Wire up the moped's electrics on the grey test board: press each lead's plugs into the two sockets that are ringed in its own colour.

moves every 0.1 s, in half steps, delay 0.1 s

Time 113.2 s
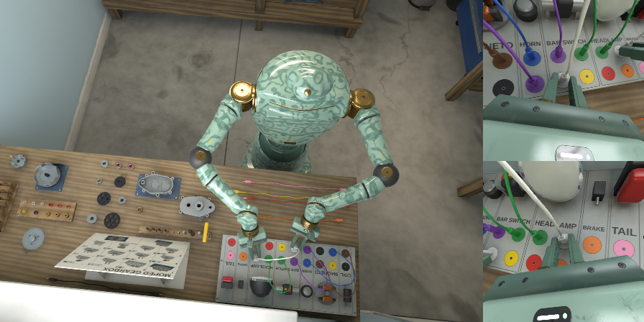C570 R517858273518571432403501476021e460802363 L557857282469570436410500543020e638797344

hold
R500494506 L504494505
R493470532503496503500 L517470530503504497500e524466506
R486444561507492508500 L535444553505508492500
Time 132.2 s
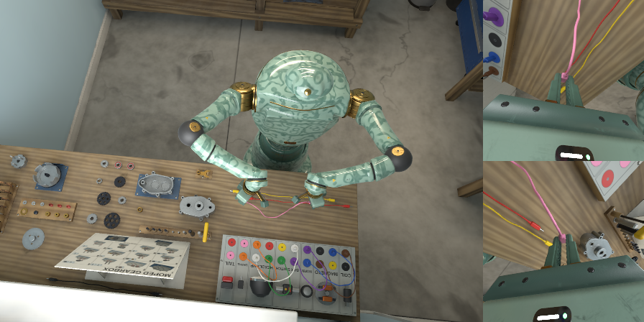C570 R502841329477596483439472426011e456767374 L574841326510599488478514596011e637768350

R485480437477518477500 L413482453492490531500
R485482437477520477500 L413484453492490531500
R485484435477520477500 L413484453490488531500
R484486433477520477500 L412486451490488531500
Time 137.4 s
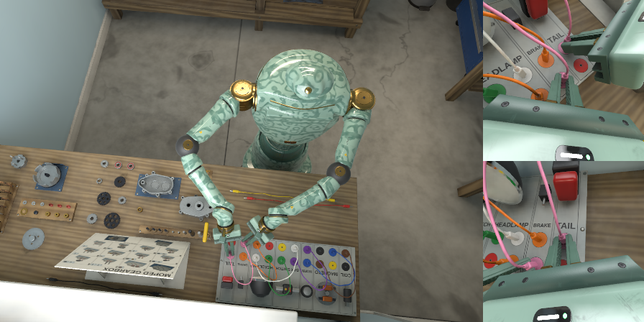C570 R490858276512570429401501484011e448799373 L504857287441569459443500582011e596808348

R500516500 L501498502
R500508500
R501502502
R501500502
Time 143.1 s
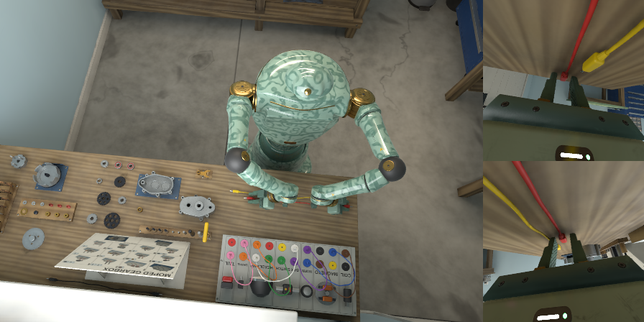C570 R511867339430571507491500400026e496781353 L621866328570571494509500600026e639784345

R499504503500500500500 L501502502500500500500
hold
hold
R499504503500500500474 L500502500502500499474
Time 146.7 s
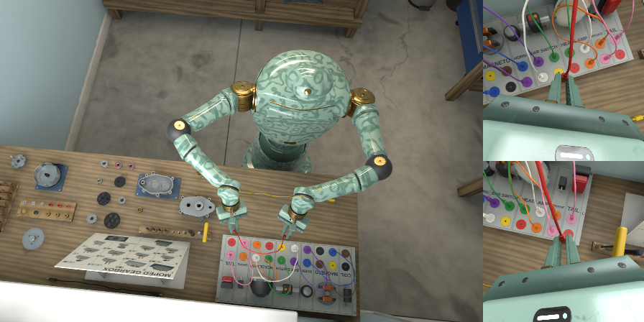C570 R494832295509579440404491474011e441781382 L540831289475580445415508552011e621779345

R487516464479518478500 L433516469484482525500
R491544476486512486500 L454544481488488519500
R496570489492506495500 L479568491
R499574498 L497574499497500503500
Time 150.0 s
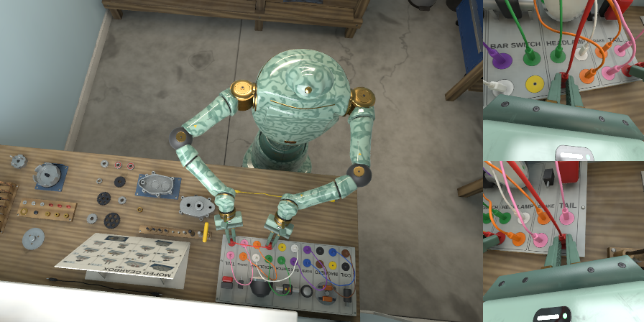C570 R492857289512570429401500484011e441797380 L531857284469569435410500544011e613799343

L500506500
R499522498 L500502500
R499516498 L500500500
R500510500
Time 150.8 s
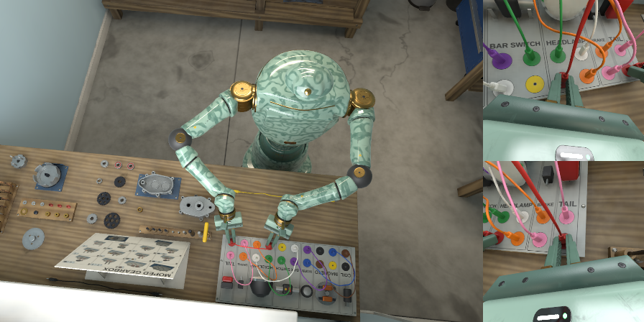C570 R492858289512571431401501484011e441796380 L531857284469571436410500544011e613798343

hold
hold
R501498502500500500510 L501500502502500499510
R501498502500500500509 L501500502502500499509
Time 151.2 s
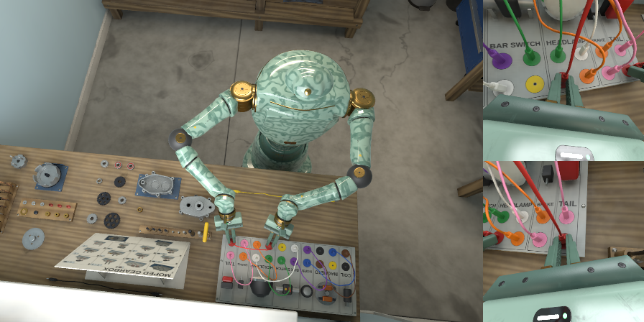C570 R492857289512571431401501484011e441796380 L531857284469571437410500544012e613798343

hold
hold
R498484518501498502500 L510484516499500498500
R494456547503496503500 L526456542500502496500e535454498
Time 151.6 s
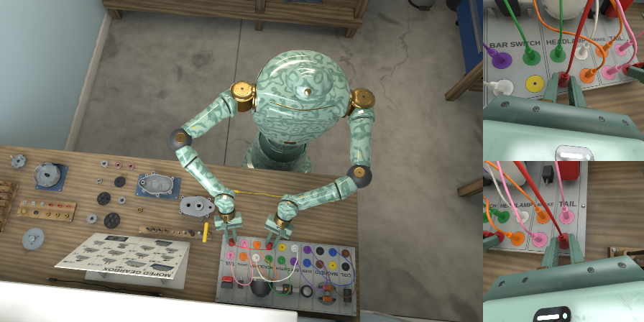C570 R492857289512572431401501484020e440796381 L531857285469571437410500544020e614797343

R496444565507492508500 L541442559505508490500
R503456567514484514500 L553454562511516483500
R508476557520478520500e495460515 L555476552515520477500
R509490548523476521500 L554488542516520473500
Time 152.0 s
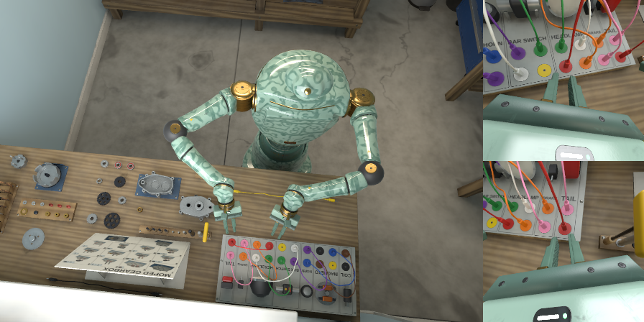C570 R491848300512575435403496478020e436791387 L538848295471575441413505549020e622788343

R510492543521478522510 L551492539516522473510
R510494543521476522500 L550494537518522472500
R511496541522476524500 L549494535518522472500
R510498539523478523500 L551496535516520473500
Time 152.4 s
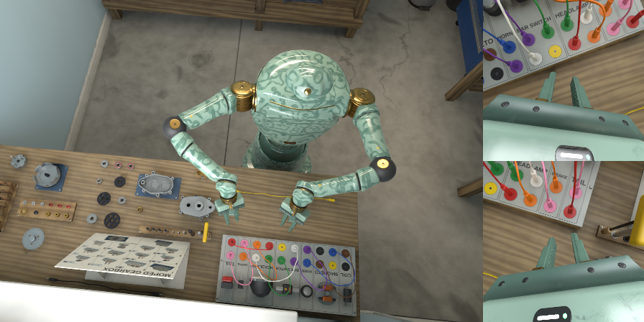C570 R493846311508587451411484458030e438783387 L550846304479587455425515564030e630780345

R511498536521478522500 L549496535516520473500
R511498536521478522500 L549498535516522473500
R512500538521476522500 L548498533516522473500
R511500536521476522500 L548500531516522473500
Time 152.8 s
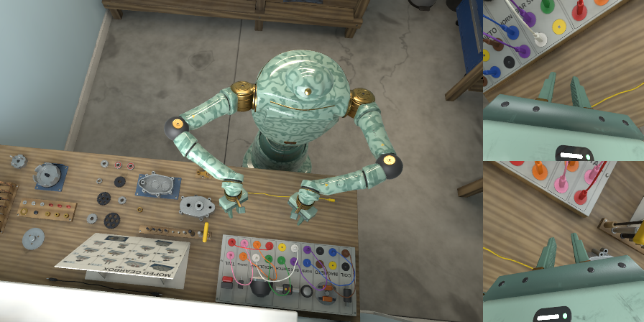C570 R495846317501593463421478443030e440780384 L559845310489593466437520575030e633777346

R511500536521478522500 L548500531516520473500
R509500537521478522500 L546500532516520473500
R509502537521478522500 L546502532516522475500
R509504535521478522500 L546502532516522475500
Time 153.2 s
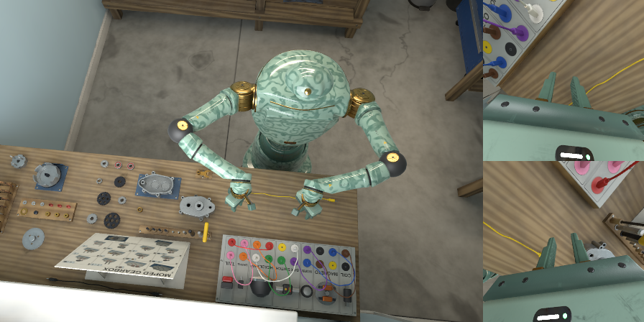C570 R497846326489597478437476426030e447774379 L570846317505597478455522587030e635774347

R510504533521478522500 L545504530516520473500
R510506533521476522500 L545506530514520474500
R511510534521476522500 L543510531514520474500
R511512534521478522500 L541512530516520473500
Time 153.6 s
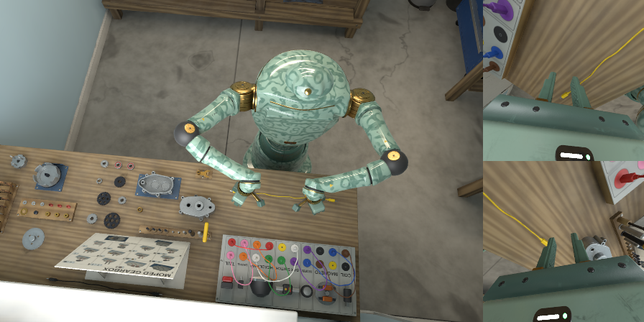C570 R498848332478597488452479415030e452771375 L578847323518597486470519594030e635772348

R510512533521478522500 L540514528516522473500
R509516531520478520500 L540514528514522474500
R509518531520478520500 L540516528514520474500
R509518531521478522500 L538518527514520474500
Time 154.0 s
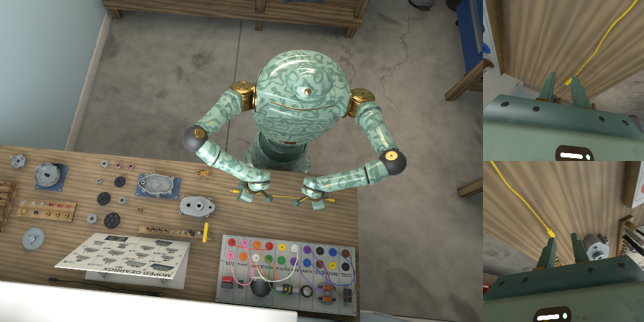C570 R501851340462593498473487405030e463769367 L588850329536593492490512599030e633772347

R508518529519478523500 L536518527516520475500
R508518527518478521500 L535518526514520476500
R506514521514482516500 L528514519510514481500
R505508513510490509500 L515508512507508489500
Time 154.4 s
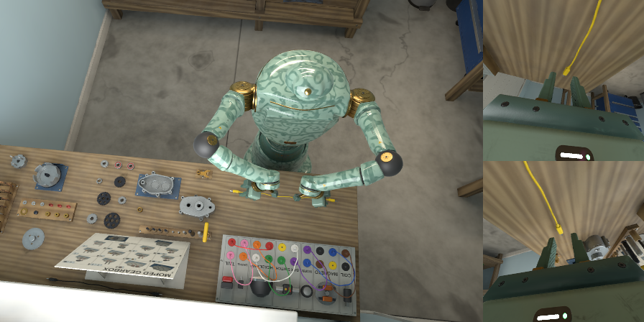C570 R502855345449586503488496401030e471770363 L594854334550586495504503600030e630773347

R502502506 L506502504502504495500
hold
hold
hold
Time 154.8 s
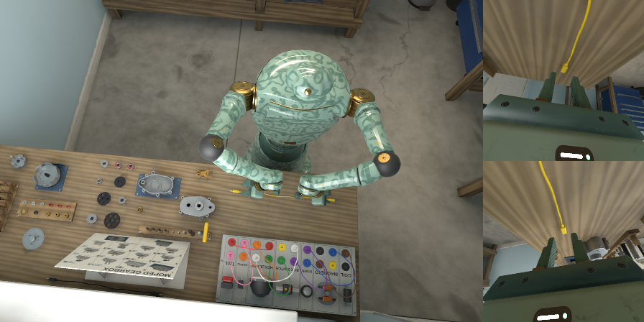C570 R502856346446584504492500400030e474770362 L597855335554584495509500600030e629773347

R486512503500500511496 L513512501498506490496
R473524501502502523500 L527524503496512478500
R467532502503502526500 L532532501497514474500
R471530502503502525500 L530530500498512477500
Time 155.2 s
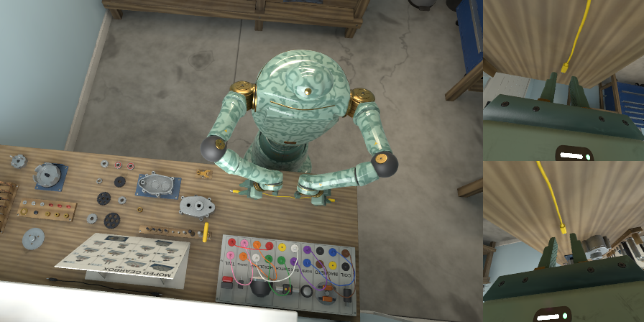C570 R500858346440580505492500400026e477771360 L599857335560579492513500599026e626774346

R480524503500502517500e514528486 L520522501496508484500
R488516502e497530492 L511516502497504492500
R492514503501500502500 L506514500499502496500
R496514501501500502500 L504514500
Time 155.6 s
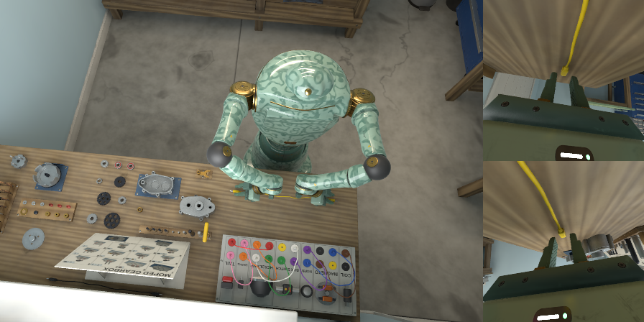C570 R495864347430571506490500400026e480777357 L604862335569571487519500598026e622778345

R498516501 L504516500
R498514501e489522498 L504514500
L503508501
hold
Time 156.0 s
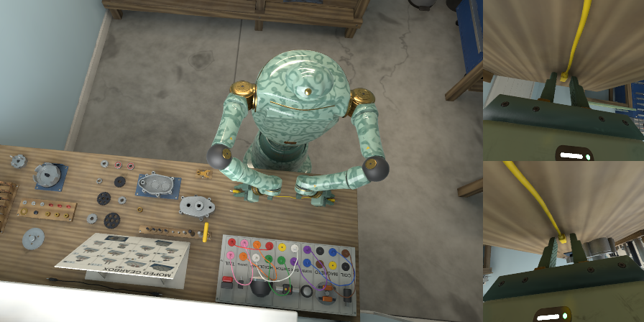C570 R494866347430571507490500400026e480780356 L605866335569571487519500598026e622780344

R498504501
R498504501500500500474 L501502502502500499474
hold
R497504499 L499502503
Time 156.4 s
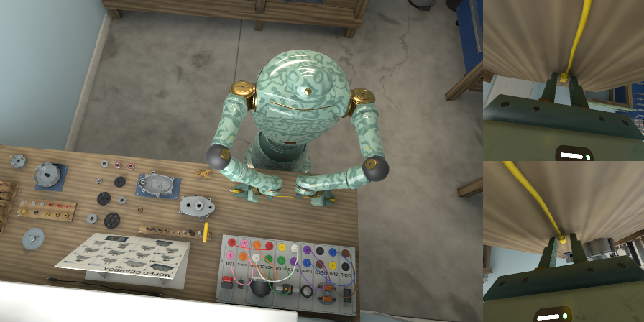C570 R495866347429570507490500400011e479781356 L605866335570571486519500598011e621780344

hold
hold
hold
R509482488490508489500 L499480492497492514500
R518460479481516477500 L497458480493486526500
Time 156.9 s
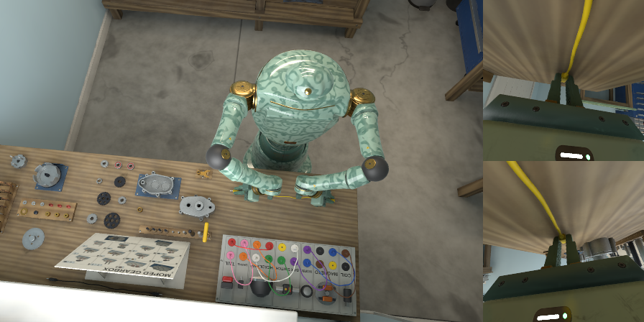C570 R495866347430571507490500400011e478780357 L605866335569571487519500598011e623779344

R525444476477520472500 L497444474488482532500
R528442477478520474500 L497446475488482532500
R528446473478520474500 L498448471488482532500
R528452471478520474500 L498454465488482532500
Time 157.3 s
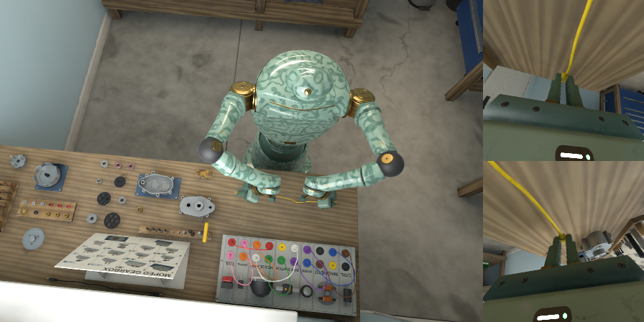C570 R500855341445584503475487404011e471771362 L604855330553584488505511599011e638772348

R531458467476520475500 L494460462488482532500
R531462463476520475500 L494462460488484532500
R534466460478520474500 L494466455488484532500
R535470457477520472500 L495470451488484532500
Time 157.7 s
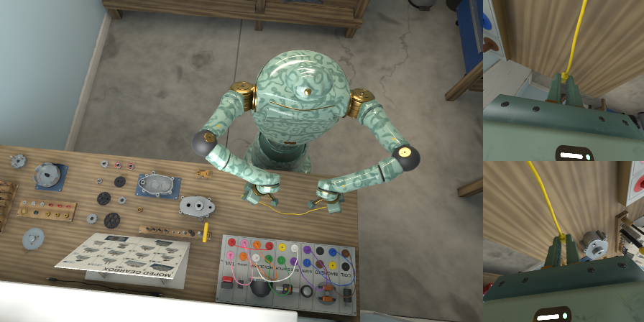C570 R506847334462592495458478412011e467768366 L603846321533593486489518598011e650771352

R536472453477518472500 L496476448488482532500
R538476452478518474500 L495478446488482532500
R540478451476520475500 L495478444488482532500
R541480449476520475500 L494478443488484532500
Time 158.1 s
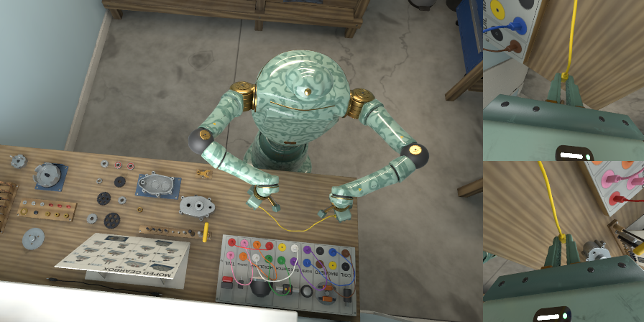C570 R514842324478596485442475423011e465769367 L602841310513597481472522594011e657774355

R538480448478518474500 L492482443488484532500
R540482447477518472500 L491482441488484532500
R540482447475520473500 L493484441488482532500
R541482449476520475500 L493484441488482532500
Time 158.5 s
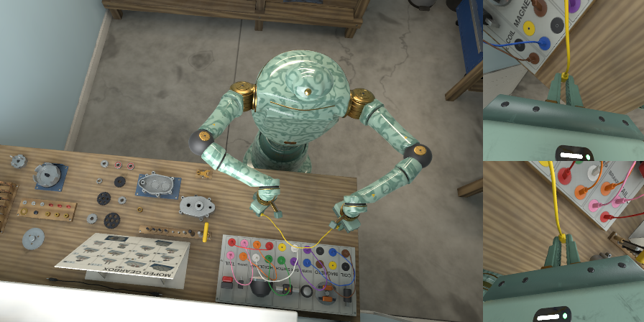C570 R523838313494595471426476437011e465771365 L600837298493596474457520588011e662779355

R543484448476520475500 L493484441486482533500
R542486446475518473500 L492484439486482533500
R542488446475518473500 L492486439488484532500
R540488447478520474500 L492488439488484532500
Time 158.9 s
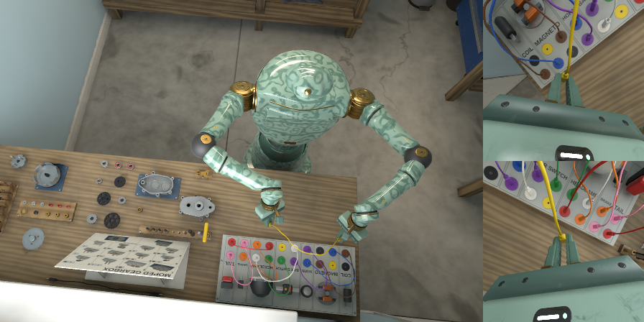C570 R531834302506589455414482452011e467774363 L599834285476590464441516580011e664785355

R542488446478520474500 L491490441488482532500
R542492446476518475500 L493492441486482533500
R542500446475518473500 L491498440486482533500
R539512449476518475500 L492512443488484530500
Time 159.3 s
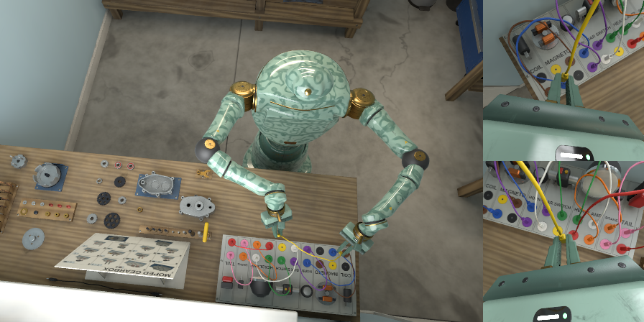C570 R539832292513581443407491465011e471777361 L597832274462581455431508572011e664789355

R527542464483514483500 L494542460491488522500
R515570484490506491500 L495570481496494512500
R505578496 L496578495
R503568501 L496564501498500501500e495526498
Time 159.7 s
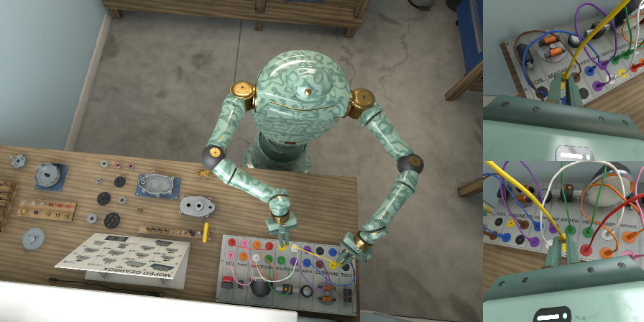C570 R545843284517571432403500475011e474788357 L596842264454571447424500565011e662800353

R501542502 L499540503
R501520504 L500520504
R499506503
L499500503
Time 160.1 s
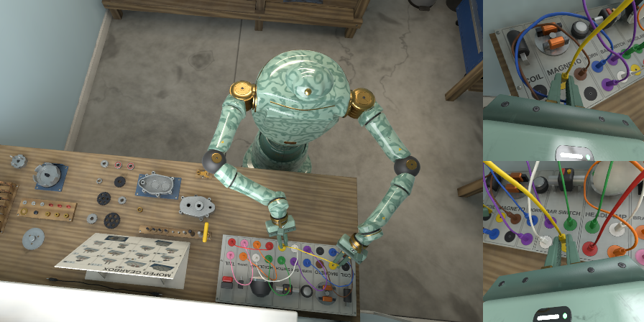C570 R546850284518571432403500475011e475792356 L596850264454571446424500565011e662802353

hold
hold
hold
hold
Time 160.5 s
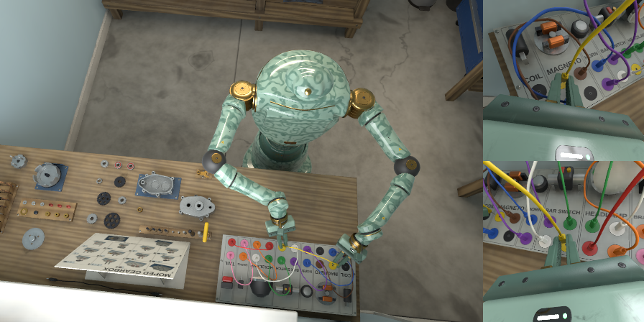C570 R545850284518571432403500475011e475792356 L596850264454571446424500565011e662802353

hold
hold
R500508504 L498506501
R498516505502502499500 L497512499501500502500
R497520503 L497516499
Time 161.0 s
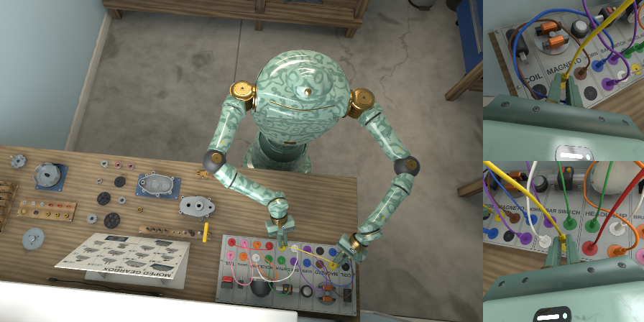C570 R545852284518571432403500475011e475793356 L596851264454571447424500565011e662803353

R501514502 L500514500
R501512502 L501512502
R501510502 L501510502
R498508501 L499508503
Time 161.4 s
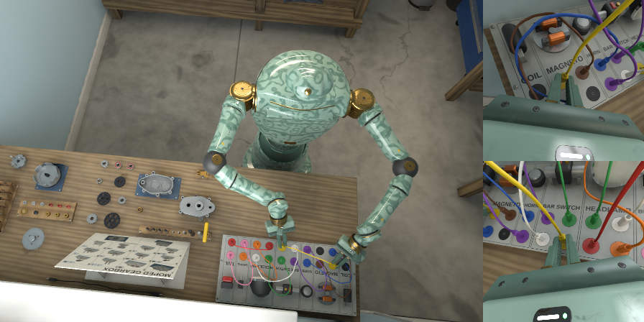C570 R545854284517571432403501476011e475795356 L596853264453571447424499565011e661804353

R498506501 L498508501
hold
hold
hold
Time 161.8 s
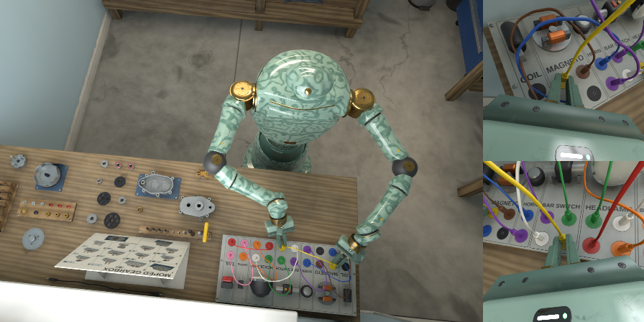C570 R545855284517571432403501476011e475796356 L596854264453570446424500565011e661805353

L498518501
L497530499
L497534497
R500506500 L495536498
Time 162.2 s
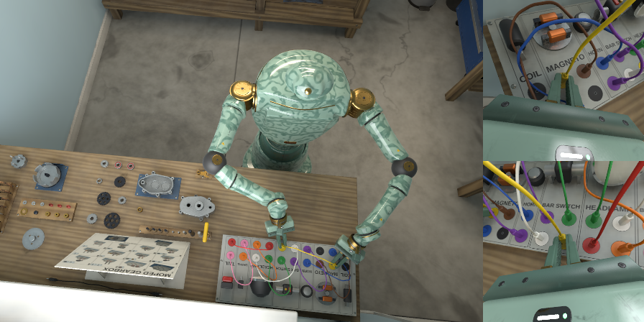C570 R545855284517571432403500476011e475796356 L596855264453570446424499565011e661806353

R500518500
R501530497
R501536497 L497522499
R500534496 L497516499
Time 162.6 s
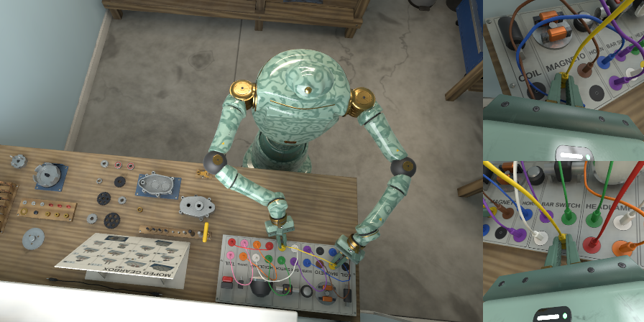C570 R545857284517570431403500476011e476797356 L596857264453569445424500565011e661807353

L497510499
L496504501
R499522496 L496500501
R499516498 L496498501
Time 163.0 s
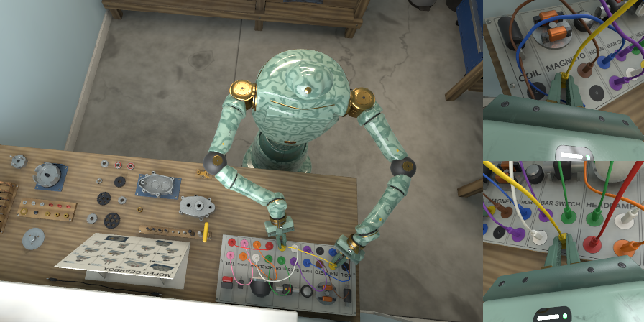C570 R545858284518570431403501476011e475798356 L596857264454570446424500565011e661806353

R498510501e504492499
R498504501 L498498501
R498500501
R499498503
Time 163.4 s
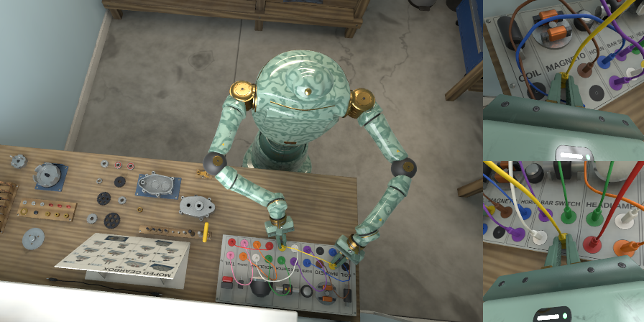C570 R545858284518571432403501476011e475797356 L596857264454571447424500565011e661806353

hold
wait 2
R499498503500500500510 L499498503500500500510
R499498503500500500509 L499498503500500500509
hold
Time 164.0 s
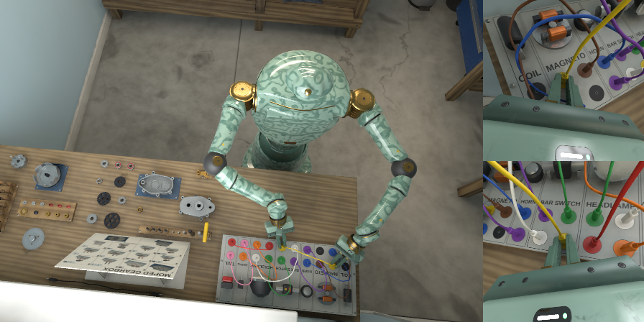C570 R545858284518571432403501476021e475796356 L596856264454571447424499565020e661806353

hold
R493484515 L511486513
R479456542501500502500 L530458534
R458438560 L543438548500496500500e561458537
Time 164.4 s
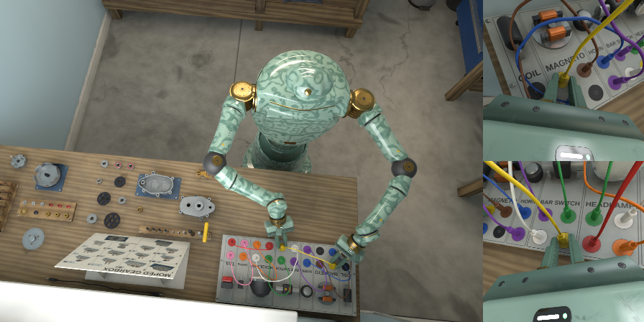C570 R544857285517571432403501476020e474796356 L597856265454571447424499565020e662805354

R435442560503498503500 L546442551502494499500
R416454550504498505500 L544456545504494499500
R406464541505500507500 L542466538504492499500
R404468540505500507510e427472561 L541468536503492497510
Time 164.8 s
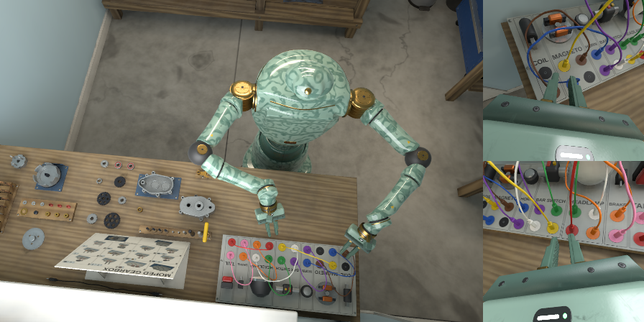C570 R532845296516572433403499475020e460787364 L606845274456571446422499563020e674798362

R402468540503500508500e431476566 L541468536503492497500
R401468538503500508500e433482572 L541468536504492499500
R400472535505500507500 L538472535504492499500
R398472535505498507500 L538474533504492499500
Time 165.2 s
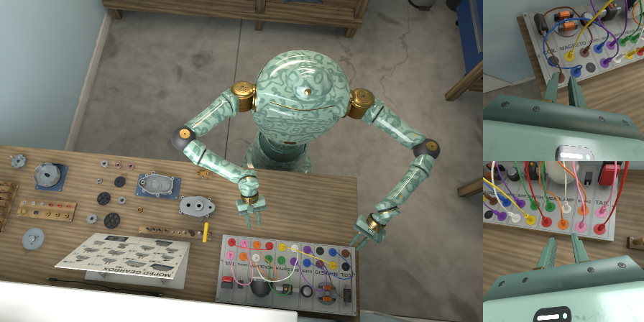C570 R510838305513574434403494475030e441783382 L615837283461573445418499557020e683794371

R399474537505498507500 L538474533504490499500
R398474535505500507500 L538474533504490499500
R397474534505500507500 L538474533503492497500
R398476535505500507500 L538476533503492497500
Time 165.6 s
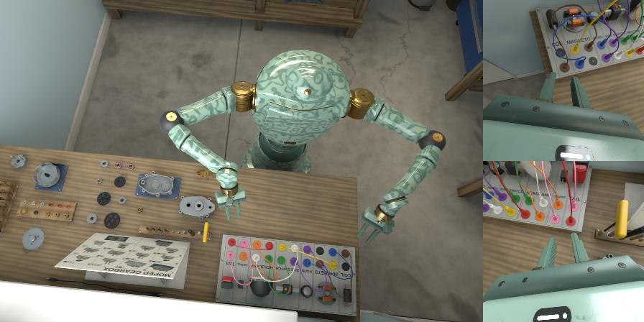C570 R489832312510577437404490473030e431785400 L623832290465575444414499551030e688792378

R396476536503500508500 L538476533504490499500
R396478536503500509500 L538480533504490499500
R395480534505500509500 L538480533504490499500
R397482534505500507500 L538484533504490499500
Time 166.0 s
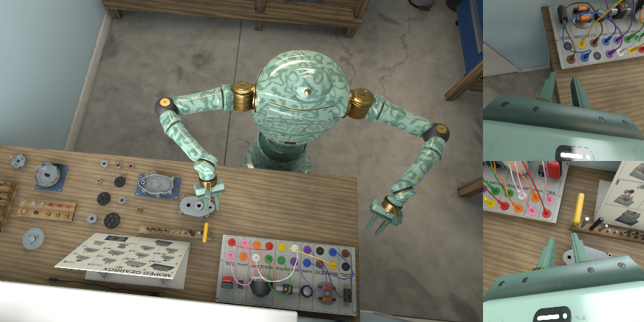C570 R467828319506579438405486472030e425790416 L631828297470577443411499545030e692792386

R397486534503500508500 L540486532504490499500
R396490536503500509500 L540490534503490497500
R396494536505500509500 L538494535503490497500
R396500536505500509500 L538500535504490499500
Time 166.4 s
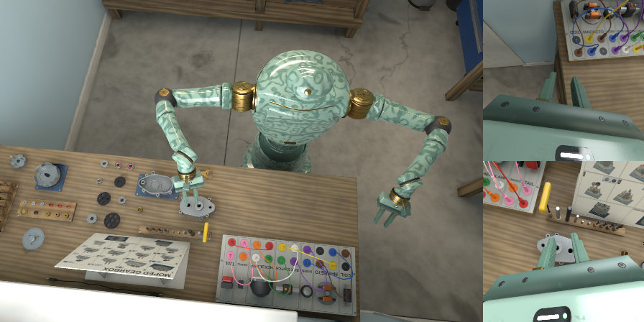C570 R449825325503580440406482472030e424794425 L638825303475578443408499540030e695792392

R396508536503500509500 L540506534506490498500
R396514536503500509500 L540512534506490498500
R396518536505500509500e505520530 L538518533503488497500
R402520534505500509500e504518522 L538522533503488497500
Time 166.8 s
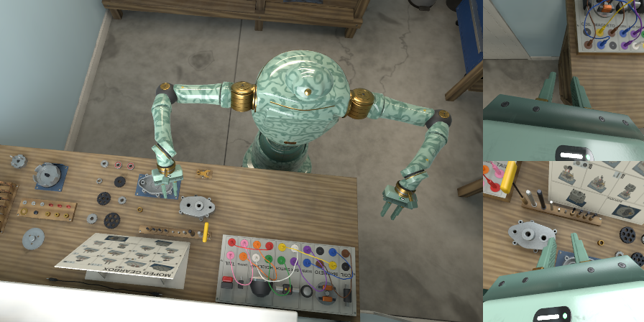C570 R424827333498582443407477470030e424800435 L648827311481580444405499532030e698795402

R407522532503500509500e504518518 L537522531504490499500
R428518524503500508500 L528516524504492499500
R457510516 L516510515
R483504506
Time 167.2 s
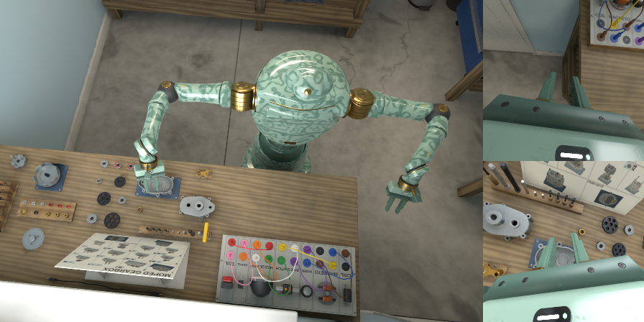C570 R407831339494583445409473469030e424802438 L654831316486582444403500525030e700796408

L503502501
hold
hold
hold
hold
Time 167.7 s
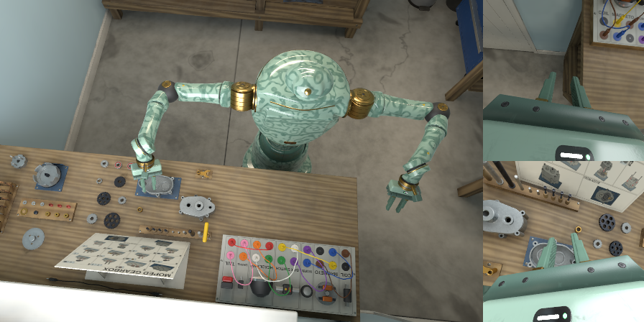C570 R406831339493583445409472469030e424802438 L655831317486582444403500525030e700796409

hold
hold
R501500497
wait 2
R499498503
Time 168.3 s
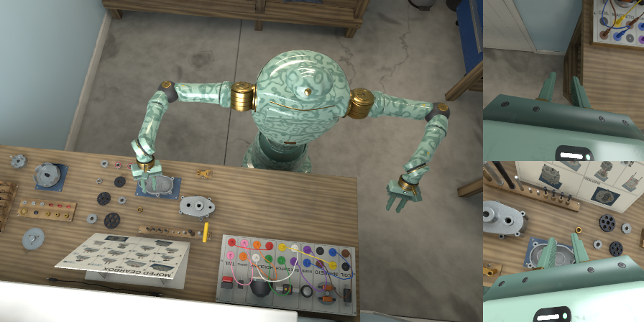C570 R406831338493583445409472469030e424802438 L655831317486582444403500525030e700796409

hold
B499499501
B498497502
B497495503
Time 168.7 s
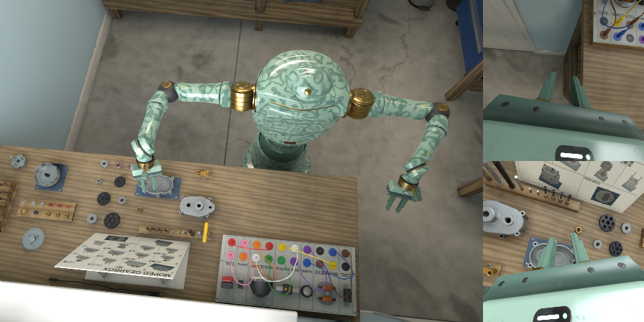C570 R406831338494583445409472469030e424802438 L655831317486582444403500525030e700796409

B496493504
B495491506
B493489507
B492486508
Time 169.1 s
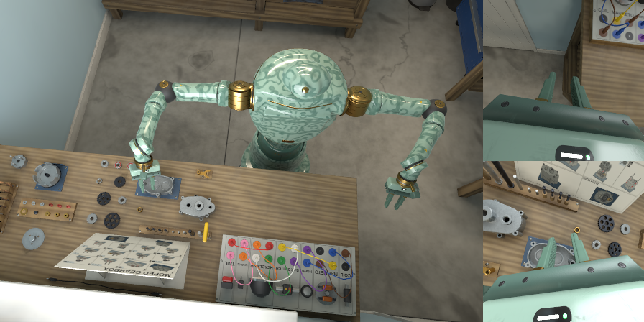C570 R404831338494583445409472468030e420802438 L653831321487582444403500523030e697796414

R501500502 B491484509
B490482511
B488481512
B487479513
